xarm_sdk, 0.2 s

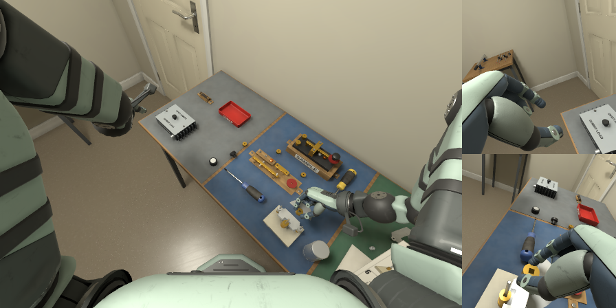R 299 -203 146, -24 45 -86, 85 53 4, 7, tips 15 24 105, 14 50 106, 6 38 53, -8 36 47. L 540 262 329, 53 -19 -83, -56 -81 -18, 18, tips 13 -18 105, 13 -61 106, 6 -37 62, -9 -34 55. Base. Head 0 58. Camera 123 -1 746, 53 0 -85, 0 -100 0
right.set_servo_cartesian([299.3, -202.5, 145.6, 177.5, -30.9, 123.3])
right.set_gripper_position(79)
right.move_thumb(14.5, 24.1, 104.6)
right.move_index(13.7, 50.2, 105.8)
right.move_middle(5.6, 38.2, 52.8)
right.move_ring(-8.3, 36.0, 46.7)
left.set_servo_cartesian([540.2, 262.0, 329.2, -168.0, -32.0, -41.3])
left.set_gripper_position(189)
left.move_thumb(12.8, -18.3, 104.5)
left.move_index(12.6, -60.6, 105.5)
left.move_middle(5.5, -36.9, 61.9)
left.move_ring(-8.5, -33.9, 55.3)
base.move(0.0, 0.0, 0.0)
head.move(0.0, 58.1)

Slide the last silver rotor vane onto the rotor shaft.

right.set_servo_cartesian([290.9, -182.2, 120.0, 177.5, -31.0, 128.2])
right.set_gripper_position(3)
right.move_thumb(14.5, 29.1, 103.6)
right.move_index(13.8, 43.0, 103.7)
right.move_middle(5.6, 37.2, 53.8)
right.move_ring(-8.3, 36.0, 47.5)
left.set_servo_cartesian([540.4, 262.1, 329.0, -168.0, -32.0, -41.3])
left.set_gripper_position(190)
left.move_thumb(12.6, -18.5, 104.7)
left.move_index(12.3, -61.1, 105.4)
left.move_middle(5.5, -37.0, 62.1)
left.move_ring(-8.5, -33.9, 55.4)
head.move(-0.1, 57.9)
